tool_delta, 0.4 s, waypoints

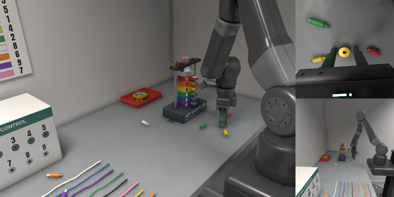R 275 509 898, 0 100 0, 38 0 92, 44. Base. Camera 1323, -2 40 92, 100 5 0

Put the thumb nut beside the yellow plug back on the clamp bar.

R500500499500500500457 B500500500
